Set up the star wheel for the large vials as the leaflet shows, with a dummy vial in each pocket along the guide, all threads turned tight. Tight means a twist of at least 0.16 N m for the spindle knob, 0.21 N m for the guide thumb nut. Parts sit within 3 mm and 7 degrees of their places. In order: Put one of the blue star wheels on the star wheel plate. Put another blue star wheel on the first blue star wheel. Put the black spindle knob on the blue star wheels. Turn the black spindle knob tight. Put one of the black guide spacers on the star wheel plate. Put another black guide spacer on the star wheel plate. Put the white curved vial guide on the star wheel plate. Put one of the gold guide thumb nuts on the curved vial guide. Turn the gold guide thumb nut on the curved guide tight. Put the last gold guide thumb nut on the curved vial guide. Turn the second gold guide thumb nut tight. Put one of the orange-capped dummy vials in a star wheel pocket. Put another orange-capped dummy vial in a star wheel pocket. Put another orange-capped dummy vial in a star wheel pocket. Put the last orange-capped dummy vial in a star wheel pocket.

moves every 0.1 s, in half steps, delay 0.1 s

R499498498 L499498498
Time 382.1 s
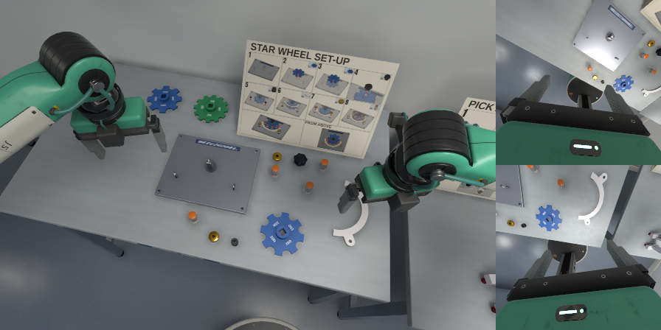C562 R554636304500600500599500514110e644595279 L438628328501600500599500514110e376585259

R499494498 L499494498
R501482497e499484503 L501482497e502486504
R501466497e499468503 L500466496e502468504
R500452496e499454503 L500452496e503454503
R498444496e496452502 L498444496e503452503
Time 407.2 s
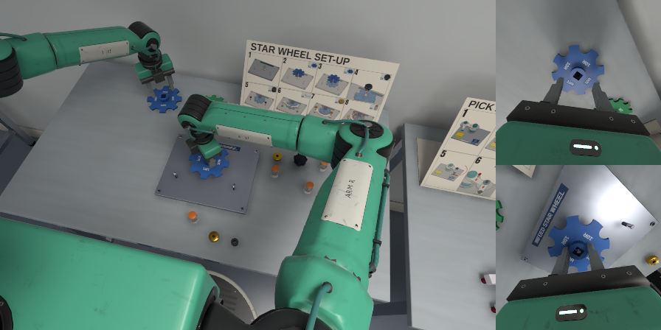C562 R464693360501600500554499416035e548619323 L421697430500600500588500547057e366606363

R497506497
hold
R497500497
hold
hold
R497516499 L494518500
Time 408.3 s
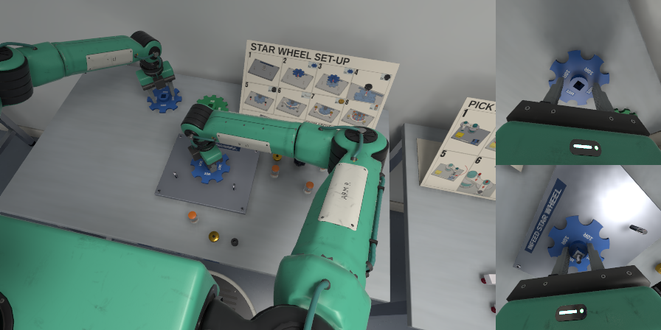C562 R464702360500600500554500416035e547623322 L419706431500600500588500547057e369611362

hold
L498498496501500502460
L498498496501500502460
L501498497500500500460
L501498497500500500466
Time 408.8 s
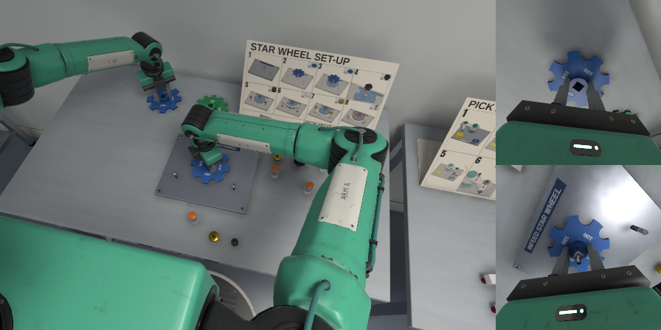C562 R464702360500600500554500416035e547623322 L419706431500600500588500547033e369611362

hold
hold
R499500498500500500515
hold
hold
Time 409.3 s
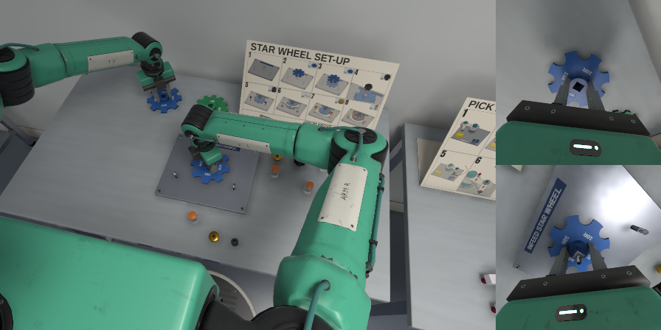C562 R464702360500600500554500416050e547623322 L419706431500600500588500547032e369611362

hold
L498496496500500500500
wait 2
L501498497
hold
R501482497 L501480497
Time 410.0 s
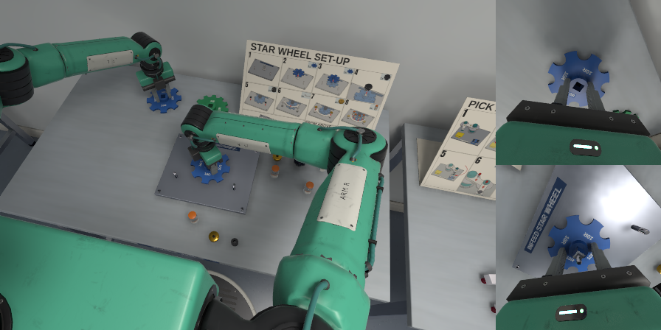C562 R464702360500600500554500416050e547623322 L419706431500600501588500547032e369611362

R501452497 L501450497
R504422498 L502420495
R510404498 L506400484500502500500
R534410499500498500512 L520406464500506500500
R568432502 L539430438500508500500
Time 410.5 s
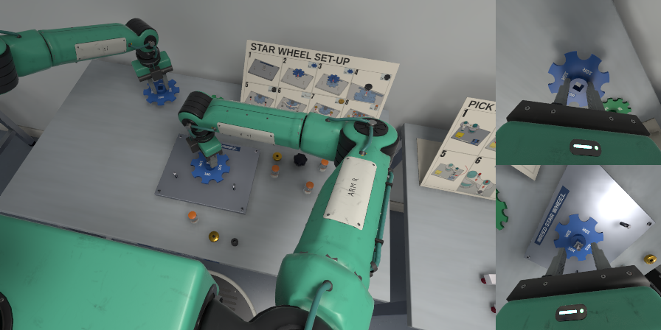C562 R466685360500600500554500416050e552613322 L420689429500600501589500546032e361600363

R595460504 L552460417498510501500
R606480505 L561482407498510501500e501480502
R608494505500498500500 L562496405498508501500
R608498505 L560498405500508500500
R608498505 L558498404500508500500
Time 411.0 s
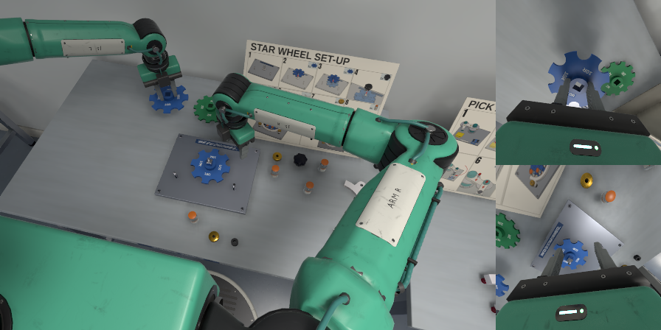C562 R491678362500600500556500417062e571607310 L435682407500600501592500539032e359594363

R608496505500498500500e555480449 L559498404500508500500
R608498505 L559498404500510500500
R609500507 L560500405500510500500
R604508506 L558498406497508499500
R600524506499498498500 L559498404497508499500
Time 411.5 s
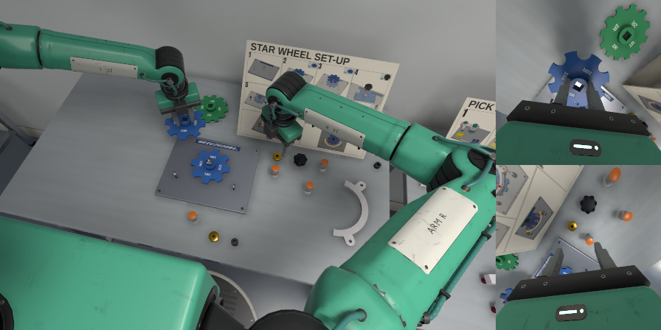C562 R520678364500600501557501418062e585604295 L451682382500600501595500531032e367594364

R577548503 L555500410500508500500e552500506
R544568501 L551500416500508500500
R515568500 L540506436500506500500
R501554497 L522516458500504500500
R496532500 L508516477
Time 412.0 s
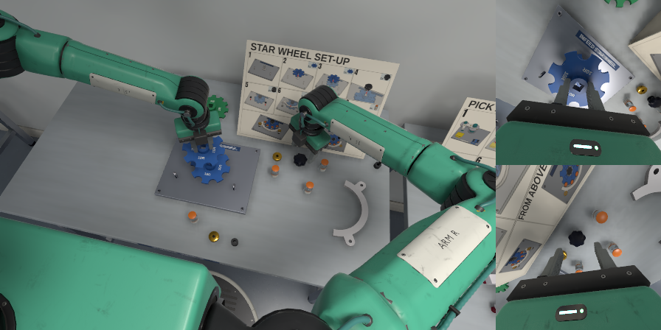C562 R535693365500600500557500418062e586609292 L464683361499600501597501525032e378595365

R496512500 L501508491499502498500
hold
hold
hold
hold
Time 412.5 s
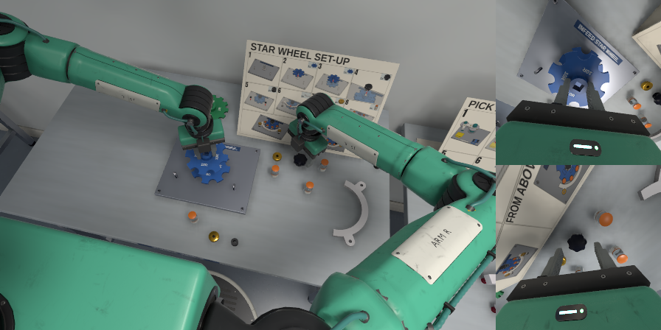C562 R535696365500600500557500418062e585610292 L465685360500600500597500524032e379596365

hold
hold
hold
hold
R495496498 L496498500
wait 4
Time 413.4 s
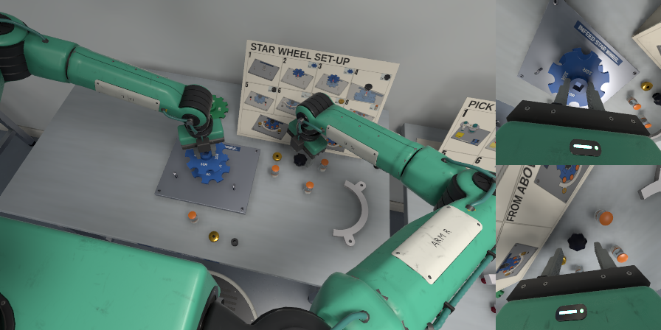C562 R534696365500600500557500418062e585610292 L465685360500600500597500524032e378596365

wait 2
L502512499500502500500
L506526500500506500500
L506532498
L501530497
L497522499
